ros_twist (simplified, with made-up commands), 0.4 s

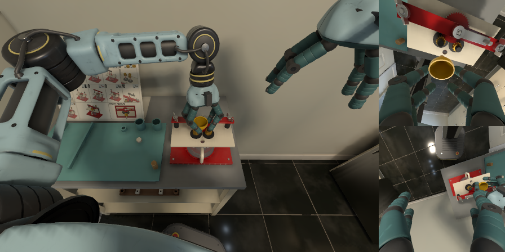R 403 -120 420, 0 0 -100, 0 100 0, 112, tips 19 -66 131, 19 66 131, -19 66 131, -19 -66 131. L 414 70 231, -21 -14 -97, 57 -82 0, 39, tips 19 27 131, 19 -28 131, -19 -19 129, -19 19 129. Base. Camera 126 22 586, 60 19 -78, 30 -95 0

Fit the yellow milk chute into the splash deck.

right_twist: {linear: {x: 0.000, y: 0.001, z: 0.000}, angular: {x: 0.00, y: 0.00, z: 0.00}}
right_gripper: {position: 0.112}
right_thumb: {thumb_x: 0.000, thumb_y: 0.000, thumb_z: 0.000}
right_index: {index_x: 0.000, index_y: 0.000, index_z: 0.000}
right_middle: {middle_x: 0.000, middle_y: 0.000, middle_z: 0.000}
right_ring: {ring_x: 0.000, ring_y: 0.000, ring_z: 0.000}
left_twist: {linear: {x: -0.001, y: -0.005, z: -0.068}, angular: {x: 0.00, y: 0.00, z: -0.02}}
left_gripper: {position: 0.024}
left_thumb: {thumb_x: 0.000, thumb_y: 0.000, thumb_z: 0.000}
left_index: {index_x: 0.000, index_y: 0.000, index_z: 0.000}
left_middle: {middle_x: 0.000, middle_y: 0.000, middle_z: 0.000}
left_ring: {ring_x: 0.000, ring_y: 0.000, ring_z: 0.000}
cmd_vel: {linear: {x: 0.000, y: 0.000}, angular: {z: 0.000}}
